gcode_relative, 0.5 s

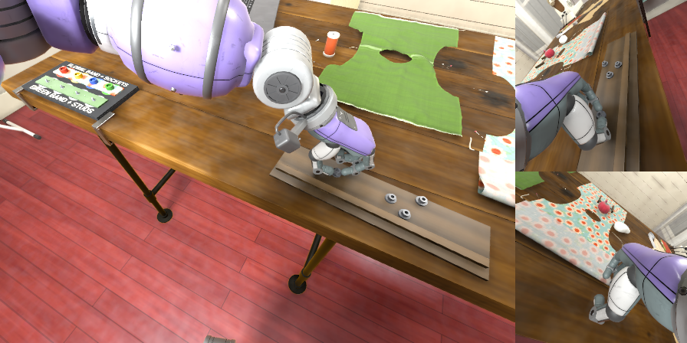R 297 -551 80, 0 -1 -100, 93 -36 0, 19, tips 17 23 106, 17 71 108, 6 43 74, -10 40 66. L 444 -76 8, 1 -3 -100, -18 98 -3, 4, tips 18 -33 106, 19 -60 108, 6 -44 69, -10 -41 61. Base. Head 11 55. Camera 182 14 355, 56 11 -82, 20 -98 0

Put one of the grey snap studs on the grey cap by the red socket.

T1 G91 G1 X0.0 Y0.0 Z0.0 A0.0 B0.0 C0.0 S19.2
T2 G91 G1 X13.2 Y68.6 Z39.6 A-0.1 B-0.1 C9.4 S0.6
T2 M100 (middle) 0.0 -1.0 -3.4
T2 M100 (ring) 0.0 -1.0 -1.5
